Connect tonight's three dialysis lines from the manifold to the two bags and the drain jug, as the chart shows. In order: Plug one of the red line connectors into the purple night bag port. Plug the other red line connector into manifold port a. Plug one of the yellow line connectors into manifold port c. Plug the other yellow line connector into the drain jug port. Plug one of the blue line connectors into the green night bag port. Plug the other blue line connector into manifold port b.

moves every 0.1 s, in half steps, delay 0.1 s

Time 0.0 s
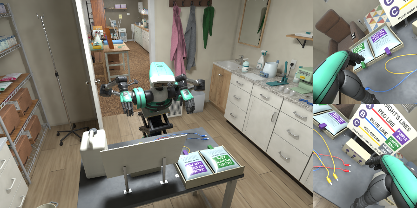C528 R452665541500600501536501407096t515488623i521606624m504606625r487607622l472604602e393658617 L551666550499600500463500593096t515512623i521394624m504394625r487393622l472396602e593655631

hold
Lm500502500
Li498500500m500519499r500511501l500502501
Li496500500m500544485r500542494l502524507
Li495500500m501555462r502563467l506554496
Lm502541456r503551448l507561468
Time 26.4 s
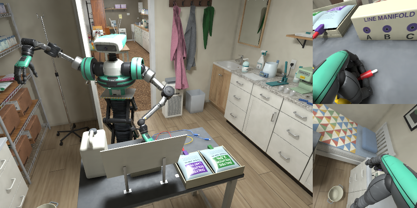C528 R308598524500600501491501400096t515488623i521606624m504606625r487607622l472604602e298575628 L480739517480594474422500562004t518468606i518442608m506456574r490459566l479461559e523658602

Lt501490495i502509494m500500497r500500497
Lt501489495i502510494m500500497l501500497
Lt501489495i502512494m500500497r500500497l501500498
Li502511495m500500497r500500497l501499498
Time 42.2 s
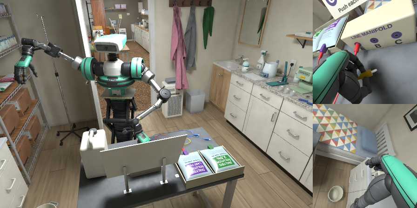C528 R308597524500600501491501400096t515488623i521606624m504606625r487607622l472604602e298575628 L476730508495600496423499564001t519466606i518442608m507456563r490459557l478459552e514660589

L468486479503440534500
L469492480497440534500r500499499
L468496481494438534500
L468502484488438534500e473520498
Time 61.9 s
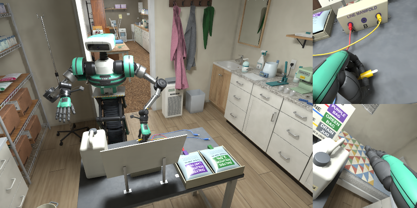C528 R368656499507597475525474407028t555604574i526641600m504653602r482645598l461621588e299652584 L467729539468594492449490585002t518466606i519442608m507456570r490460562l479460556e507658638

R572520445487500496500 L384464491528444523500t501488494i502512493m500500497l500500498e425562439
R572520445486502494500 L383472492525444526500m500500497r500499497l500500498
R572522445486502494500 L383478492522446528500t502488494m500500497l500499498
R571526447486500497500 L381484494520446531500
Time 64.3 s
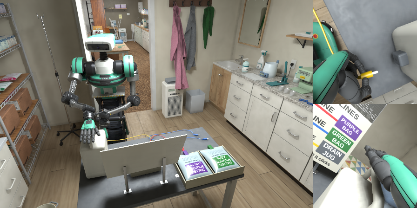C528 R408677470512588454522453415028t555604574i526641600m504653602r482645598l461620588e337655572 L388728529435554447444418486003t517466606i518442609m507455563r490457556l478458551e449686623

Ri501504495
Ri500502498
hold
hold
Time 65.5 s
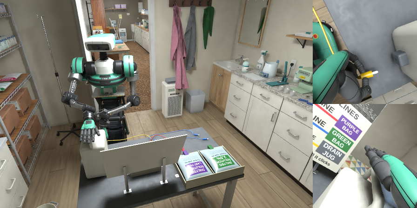C528 R408677470512588454522453415029t555604574i527643598m504653602r482645598l461621588e337655572 L388728529435554447444418486003t517466606i518442609m507455563r490457556l478458551e449686623

Ri500501498
hold
hold
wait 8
R499504499 L507498487504496501500
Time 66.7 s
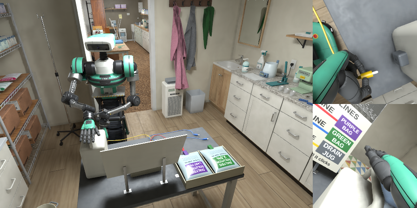C528 R408677470512588454522453415028t555604574i526641600m504653602r482645598l461621588e337655572 L388728529435554447444418486003t517466606i518442609m507455563r490457556l478458551e449686623

R497510494500502500500 L513500473507492501500
R499518493500504500500 L517500461508492503500
R499520496500506500500 L517500458508492503500
R499520499 L513498465507494501500
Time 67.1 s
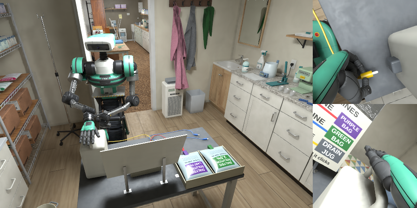C528 R408680469511588454521453414028t555604574i526641600m504653602r482645598l461621588e338655573 L391728523437556446446418479003t517466606i518442609m507455563r490457556l478458551e448684619

R500516500500502500500 L509498475
R500510500 L504498482
R500508500 L503500489
R500508500l500499500 L503500492
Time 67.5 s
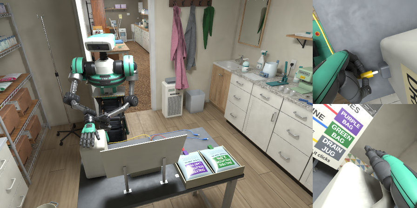C528 R408683468511588454519453414028t555604574i526641600m504653602r482645598l461621588e339656573 L393728518437557446447419476003t517466606i518442609m507455563r490457556l478458551e446682614

R500510500 L501500493
R500508500 L501500493500498500500
R500508500t499501500l499504495 L501500496
hold
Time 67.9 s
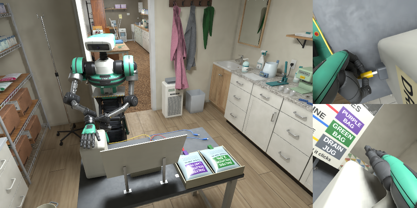C528 R408684468510588454519453414028t555604574i526641600m504653602r482645598l461618591e339657574 L393729516438557446447419476003t517466606i518442609m507455563r490457556l478458551e445681613

Rt500501500 L500498497
hold
Rt499500500
R497504500t494502500 Lt502492496i502510495l500500501
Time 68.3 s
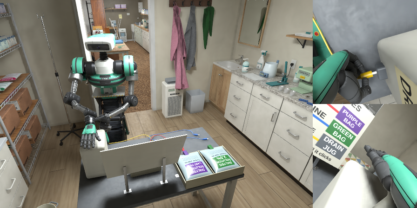C528 R408685468510588454519453414028t557604574i526641600m504653602r482645598l461621588e340657574 L393728516438557446447419476003t517466606i518442609m507455563r490457556l478458551e445681612

R497510500 L500500497503500500500t502486493i503514491m500500501r500500501
R497518500t498501500 L501500496503498500500t503480489i504519487
R497524500t503499500 L500500494504496501500t504478487i505521485
R496526499t505498500 L500500492507494501500t505477485i505523483m500500499r500500499e499492484
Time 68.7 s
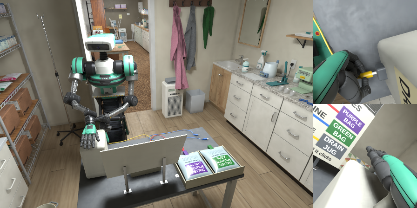C528 R408685469510588454520453414027t552605574i526641600m504653602r482645598l461621588e340657574 L394728516438557446447419474002t516465606i519442608m507455564r490457557l478458551e445681612

R496526499 L501500487511494503500t505477485
Rt503498500 L504502484513492501500l500500499e500484472
R497526497t502499500 L504502482514490503500i505522484e500480469
L504502482514490503500e497480469
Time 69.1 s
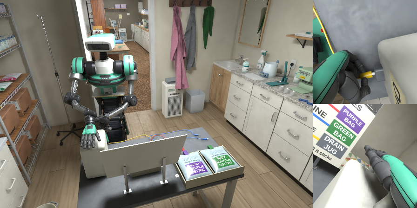C528 R408685469510589455520454414029t557603574i526641600m504653602r482645598l461621588e340657573 L394728515440560447450420465001t515465606i518443608m507455563r490457556l478458551e444679608

Rt504499500 L504500479514490503500e496478470
Rt503499500 L506500477513492501500e497478469
Rt501500500 L506500475510494501500e499478470
Rt496501500 L506500475507494501500e500480475
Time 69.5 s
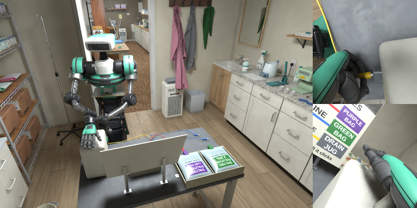C528 R408685469510589455520454414030t560602574i526641600m504653602r482645598l461621588e341656573 L394728514442564449454423455001t512465605i519443608m507455563r490457556l478458551e444675603

Rt495502500 L506500477504496501500
Rt495502500
Rt498501500
Rt498501500
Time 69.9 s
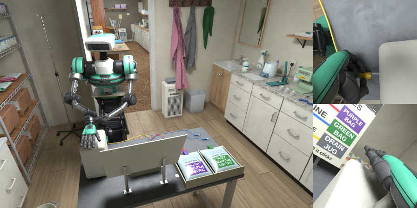C528 R408685469510589455520454413028t556604574i526641600m504653602r482645598l460621588e341656573 L394728512443565449456424452000t512464605i519443608m507455563r490457556l478458551e444674601

hold
hold
L504500490493506499500
L503500494482512496500
L501500499479514496500
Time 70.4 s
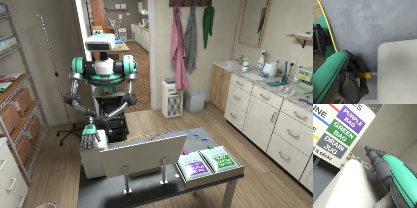C528 R408685469510589455520454413028t555604574i526641600m504653602r482645598l460621588e341656573 L394728512442564449455423454000t512464605i519443608m507455563r490457556l478458551e445674601

L499500501482514496500
Rt501500500 L499500501489510497500
Lr500499500
Li505522485
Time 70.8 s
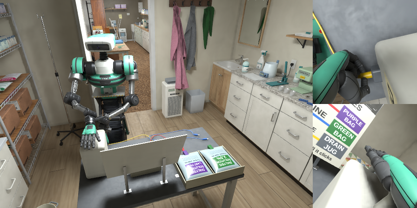C528 R408685468510589455520454414028t555604574i526641600m504653602r482645598l460621588e340657573 L394728513440559447449420469001t515465606i519443608m507455563r490457556l478458551e448677605

Rt499500500 Lt506476484i505523483
Rt501499500 Li505523484
Rt500499500l500499500 Lt505481489i504518488m500500502r500501501l501500501
Lt503493497i501505496m500501506r500502504l501502505
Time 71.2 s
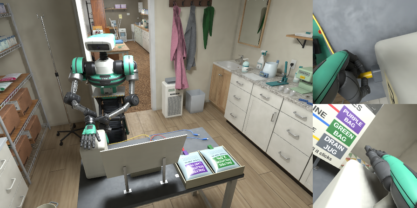C528 R408685468510589455520454414028t555604574i526641600m504653602r482645598l460621588e340657573 L394728513439559447449420469001t515465606i519443608m507455563r490457556l478458551e448677605

Lt502506501i499492499m499499508r500501506l501503506
Rt500501500l499504495 L500500497t502508500i499490500m499501510r500502508l501502506
L500500497500500500500t502510500i499490500m500500506l500501504
Rt498501500 L501502499t501505500m500501504l500500503
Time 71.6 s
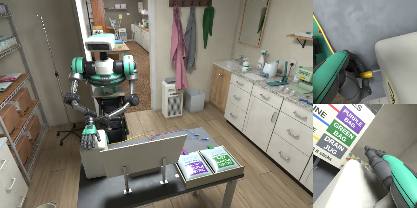C528 R408685468510589455520454414029t556603574i526641600m504653602r482645598l461619590e340657573 L394728513439559447449420469008t517469607i518436607m506456571r490459562l479461556e448677605

Rt499500500 Li500499500r500500502
R494524500 Lt500499500i500501500
R487504504503500500500
R474476508510500501500t499501500 L501500499
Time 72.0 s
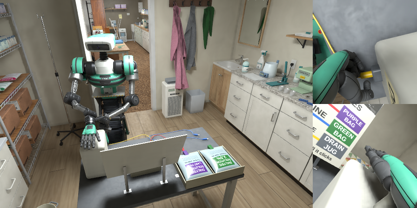C528 R408685469510589455520454414028t555604574i526642600m504653602r482645598l461620588e340657573 L394728513439559447449420469015t518474606i517432608m506457574r490460566l478461559e448677605

R448446518520500503500 L521486507503508497500
R422426532528496506500t499500500e431468487 L544468519507518493500
R409430545532494507500t501500500e424466491 L572454524511536486500
R404438547534494506500 L593446526514552480500
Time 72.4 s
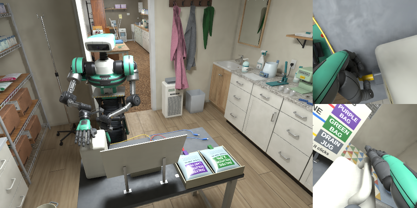C528 R398677473507595468521467408028t554605574i526642599m504653602r482645598l460621588e331653572 L399725515438562452445422470014t518474606i517432608m506457575r490460566l478461559e452677606

R402448549532496507500 L607444526514562477500
R399452549530496507500 L612444525513566479500e585462484
R398458550527496507500 L613444523509568480500
R394460552525498506500 L613444523506568483500
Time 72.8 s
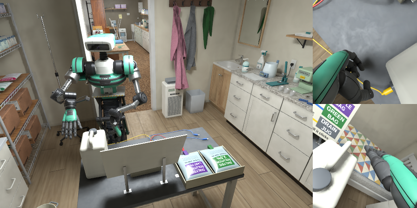C528 R378666483503599490525489404028t556604574i526642599m504653602r482645598l460621588e317648572 L420714522435574485426433490014t517474606i517432608m506457575r490460566l478461559e469672603

R392462553523498506500 L613446526503568489500
R394464554520498506500 L613448526501568490500
R394468554518498504500 L613448526500568492500
R392468553516498504500 L612450525499568493500
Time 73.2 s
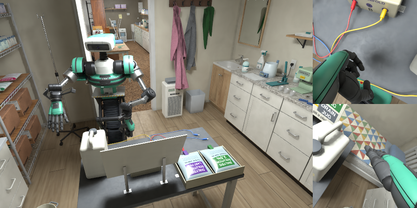C528 R355658494499600505526505404028t556604574i526642599m504653602r482645598l460621588e303645576 L444703528443580517424441527014t518474606i517432608m506457575r490460566l478461559e486664605

R391470554513498504500e432476542 L612452525496568493500
R392472556511498503500 L610454526493568490500
R396474555510498501500 L606456528487568487500
R404474550 L603458528482566487500
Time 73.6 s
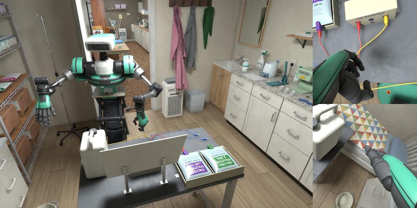C528 R332652506496599514527514405028t556604574i526642599m504653602r482645598l460621588e289641586 L468693535462584538443446562014t518474606i517432608m506457575r490460566l478461559e500654612

R419478543504500501500 L597464527477564489500
R438484534 L593468529473562490500e559440585
R465492518 L585478526469558491500e555430592
R487496507 L575486525469554494500
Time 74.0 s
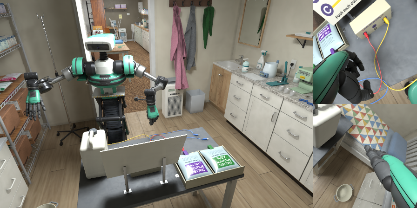C528 R315648515496599516527517405028t556604574i526642599m504653602r482645598l460621588e279637596 L490685541488593535476463590014t518474606i517432608m506457575r490460566l478461559e513644627

L556500517475542497500
L540510512483528500500
L521512507492514500500
R499500499
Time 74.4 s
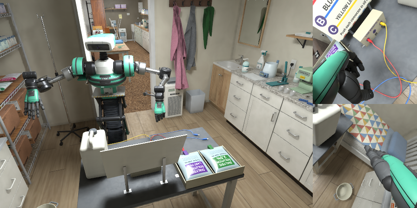C528 R314647516495599517527517405028t556604574i526642599m504653602r482645598l460621588e278636597 L503685544500598519504481598014t518474606i517432608m506457575r490460566l478461559e519630642

L500500500499500501500
L500500500
hold
Ri500499500
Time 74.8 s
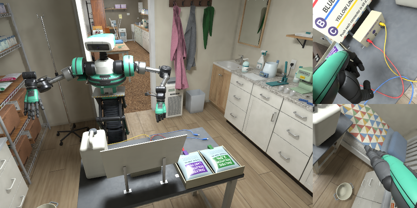C528 R313647516495598517527517405028t556604574i526642599m504653602r482645598l460621588e278636597 L504685544501599517506483598014t518474606i517432608m506457575r490460566l478461559e520628643

Rt507495503i499496504m500496504
Rt521473517i495487511m499466521r501482514l500499501
Rt517443535i491477516m499416515r503438522l504469516
Rt488418545i491473516m501400475r506404494l513431506
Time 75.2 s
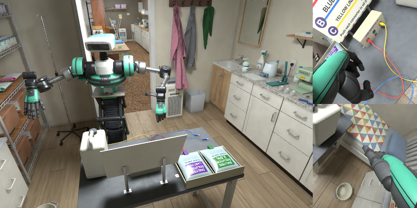C528 R313647516495598517527517405026t564597579i524634607m504644610r483641601l461620589e278636597 L504686544500599517506483598014t518474606i517432608m506457575r490460566l478461559e520628643

Rt443409533i494481510m503430452r506419457l517424474
Rt448438516m502474458r503458449l511452457
Rt462466500l508486469
Rt487488497l504499489
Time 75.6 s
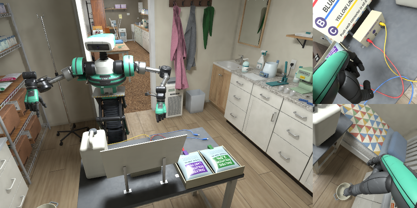C528 R313647516495598517527517405060t530500626i515606623m506545579r489541576l475539574e278636597 L504685544500599517506483598014t518474606i517432608m506457575r490460566l478461559e520628643

Rt493495498r500500497l502500495
Rl501500498
Rl500500498
Rl500501499 B501505503
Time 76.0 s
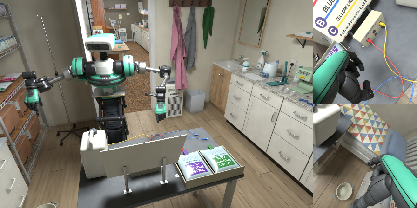C528 R313647516495598517527517405071t516488623i515606623m506544575r490540567l479538561e278636597 L504686544500599517506483598014t518474606i517432608m506457575r490460566l478461559e520628643

B503512506
B504519509
B506525513
B507532517
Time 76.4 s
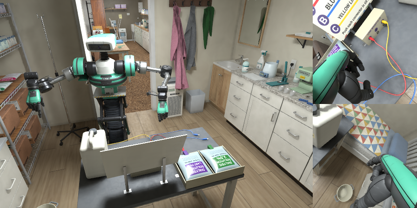C528 R319647514496599517529517406072t516488623i515606623m506544575r490540566l479539560e283636595 L509685546501599517505483598014t518474606i517432608m506457575r490460566l478461559e524628645

B509538519
B510544522
B511550525
B511555528
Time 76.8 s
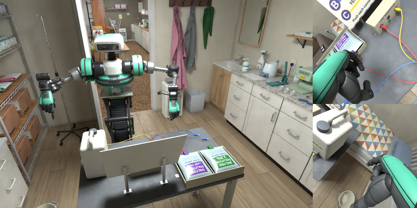C528 R343647508494599516534517408072t515488623i515606623m506544575r490540566l479539560e302636587 L531685551500599517499483599014t518474606i517432608m506457575r490460566l478461559e540628650

B512559530
B513563532
B514566533
B515568534
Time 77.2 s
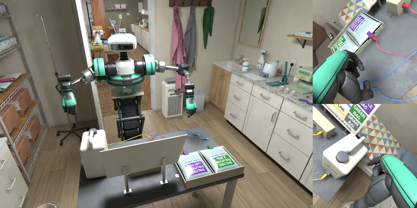C528 R380647502493598516542517411072t515488623i515606623m506544575r490540566l479539560e333636577 L564685561498599517491483598014t518474606i517432608m506457575r490460566l478461559e564628661

B515570535
B514571536
B514571536
B515571536
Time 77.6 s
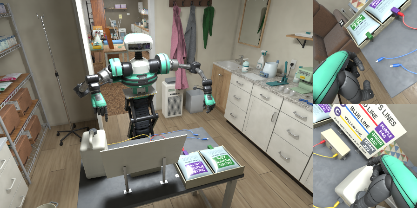C528 R425647499491598515551518416072t515488623i515606623m506544575r490540566l479539560e370636569 L602686577496599517480483597014t518474606i517432608m506457575r490460566l478461559e592628676

B515570535
B514567534
B513565533
B513562531
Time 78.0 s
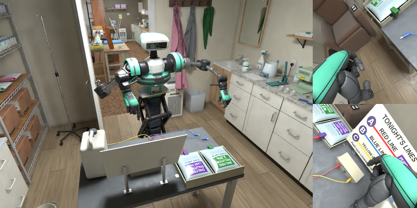C528 R471647501489598514559518421072t515488623i515606623m506544575r490540566l479539560e408636565 L639686597494599516471483594014t518474606i517432608m506457575r490460566l478461559e617628695

B512558529
B511553527
B511548525
B510542521
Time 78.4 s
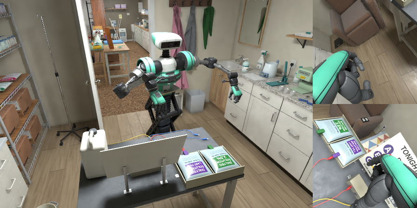C528 R508647507488598513566518427072t515488623i515606623m506544575r490540566l479539560e440636564 L667686617493599515463483591014t518474606i517432608m506457575r490460566l478461559e637628712

B508537518
B507530515
B506523512
B504517509
